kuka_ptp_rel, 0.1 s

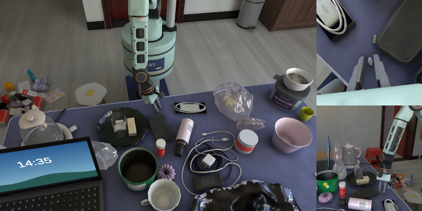R joints 17 45 2 119 75 23 40, 533 -37 2, 26 35 -90, 79 -61 0, 19. Torso joints 10. Camera 1266 -209 916, -64 15 -76, 19 98 2

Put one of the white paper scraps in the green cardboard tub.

PTP_REL {A1 0.09, A2 0.34, A3 0.12, A4 -0.19, A5 0.26, A6 -0.12, A7 -0.34}
